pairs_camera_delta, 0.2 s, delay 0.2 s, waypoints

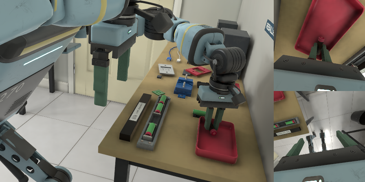R -46 -10 507, -9 90 43, -26 39 -88, 110. L 227 104 815, -8 90 43, -100 -6 -8, 16. Base. Camera 446, 9 -90 -42

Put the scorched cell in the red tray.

R: position x=+0 y=+0 z=+0 | L: position x=-1 y=+9 z=+4 rotation rx=-0.1 ry=+0.0 rz=+0.0 grip=-16 | base forward=+0 left=+0 turn_left=+0.0
